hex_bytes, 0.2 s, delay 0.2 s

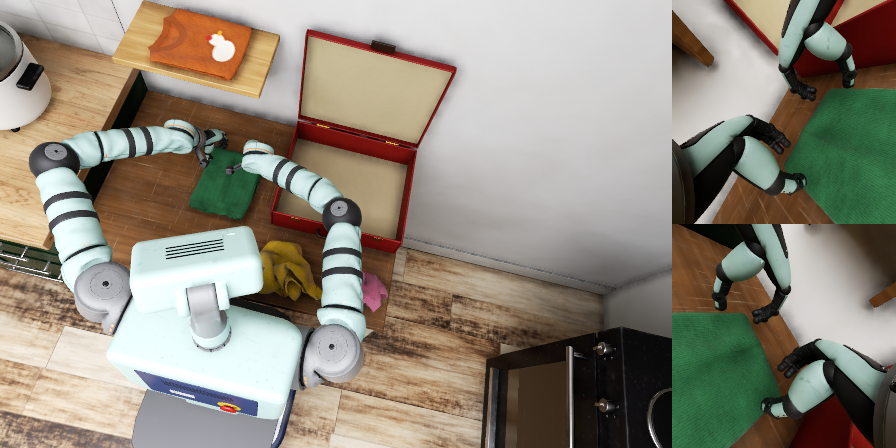R -105 1170 681, 0 100 0, -15 0 99, 40, tips 13 13 104, 18 65 105, 3 66 106. L -214 1168 707, 0 100 0, -58 0 -81, 39, tips 13 -13 104, 18 -65 105, 3 -65 105. Base. Camera 2036, 11 92 38, 99 -12 0

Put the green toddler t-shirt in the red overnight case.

7F986B8658607F280076C8017E48007FF8138008018118007E176D8647A57FD80279B8058208008007E28007FF7E2801800800800
